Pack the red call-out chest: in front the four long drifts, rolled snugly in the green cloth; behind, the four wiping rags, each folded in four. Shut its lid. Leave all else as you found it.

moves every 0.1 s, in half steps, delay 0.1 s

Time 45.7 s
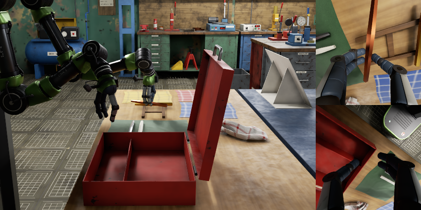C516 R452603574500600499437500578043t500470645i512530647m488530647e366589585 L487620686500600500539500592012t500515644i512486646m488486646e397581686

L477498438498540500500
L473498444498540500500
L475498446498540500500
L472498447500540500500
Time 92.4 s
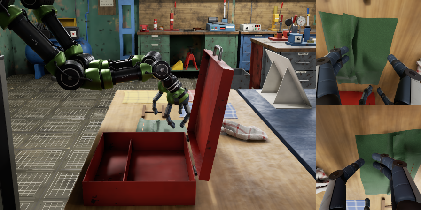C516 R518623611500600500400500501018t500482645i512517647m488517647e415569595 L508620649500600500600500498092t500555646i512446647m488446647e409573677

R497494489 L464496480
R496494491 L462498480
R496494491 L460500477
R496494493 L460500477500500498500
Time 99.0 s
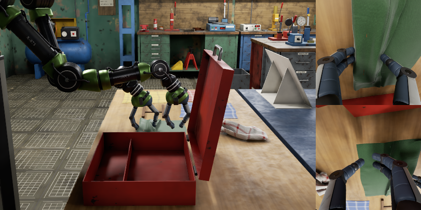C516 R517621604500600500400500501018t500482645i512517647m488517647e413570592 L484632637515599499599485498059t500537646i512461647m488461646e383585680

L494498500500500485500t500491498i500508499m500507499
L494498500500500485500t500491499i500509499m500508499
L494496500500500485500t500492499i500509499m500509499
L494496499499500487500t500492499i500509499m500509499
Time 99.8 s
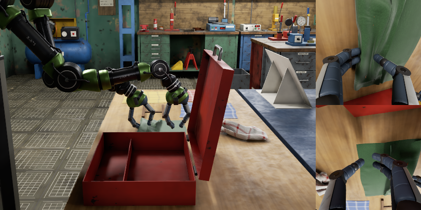C516 R517621604500600500400500501018t500482645i512517647m488517647e413570592 L483632637528596500596472499029t500520643i512474645m488474645e377587683

Lt500502501i500501500
hold
Lm500501500
Lt500504502i500497501m500498501
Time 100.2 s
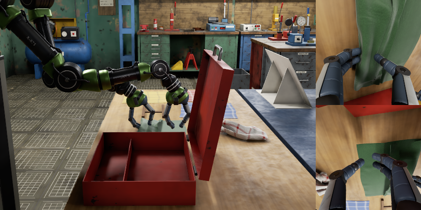C516 R517621604500600500400500501018t500482645i512517647m488517647e413570592 L483631637528596500596472498030t500522644i512475646m488474646e377587683

L498498500t500517503i500486502m500487502
L500494500500500502500t500530502i500473501m500474501
L500490500t500531500i500472500m500473500
L500488500499500504500t500521498
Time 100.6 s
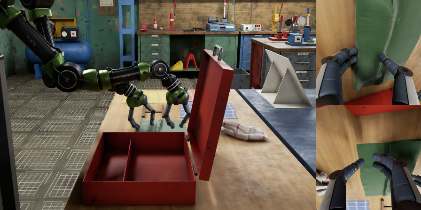C516 R517621604500600500400500501018t500482645i512517647m488517647e413570592 L483631637528596500596472498057t500537647i512463648m488462648e377587683

L498488500
L498488500499500504500
L498490500501500504500m500499499
L500490500501500504500
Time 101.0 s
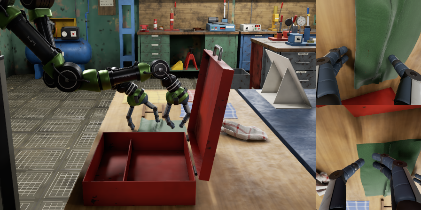C516 R517621604500600500400500501018t500482645i512517647m488517647e413570592 L483630637526596499596474499097t500558645i512444647m488444647e377587682

L500492500500500506500
L502494500500500508500
L504496501499500510500
L508496502499500510500
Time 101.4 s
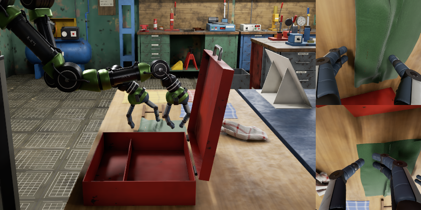C516 R517621604500600500400500501018t500482645i512517647m488517647e413570592 L483629637523597500597477499097t500558645i512443647m488444647e379587682

L508496500499500510500
L510496501501500511500
L510498501501500513500
L510496501501500513500
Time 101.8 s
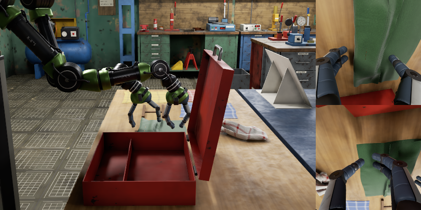C516 R517621604500600500400500501018t500482645i512517647m488517647e413570592 L485628637517599500598483498097t500558645i512443647m488444647e383585680

L508498500499500512500
L506498500499500510500
L504500501500500508500
L504504501500500508500
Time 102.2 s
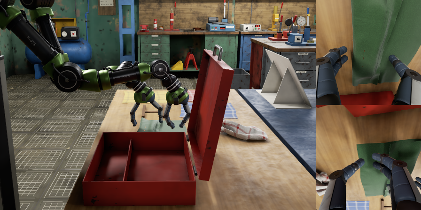C516 R517621604500600500400500501018t500482645i512517647m488517647e413570592 L486628637510599500599490499097t500558645i512443647m488444647e387584678

L504504501500500508500
L504506501500500508500
L502508500500500508500
L502508500500500506500
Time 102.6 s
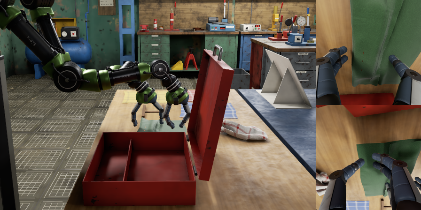C516 R517621604500600500400500501018t500482645i512517647m488517647e413570592 L487629637506600500600494498097t500558645i512443647m488444647e390583677

L502506500500500506500
L500506500
hold
hold
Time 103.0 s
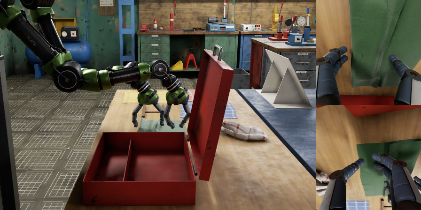C516 R517621604500600500400500501018t500482645i512517647m488517647e413570592 L488630637502600500600498498097t500558645i512443647m488444647e392582677

hold
L498498501
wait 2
L498500501
L498504500
L498508500
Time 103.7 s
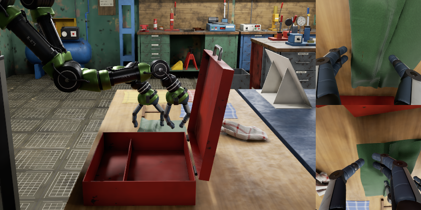C516 R517621604500600500400500501018t500482645i512517647m488517647e413570592 L488631637502600500600498498097t500558645i512443647m488444647e392582677

L498512500
L498514501
L498514501
L498512501
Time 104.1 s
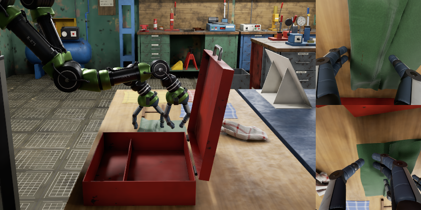C516 R517621604500600500400500501018t500482645i512517647m488517647e413570592 L488633637502600500600498498097t500558645i512443647m488444647e392582677

L498508500
L498506500
hold
hold
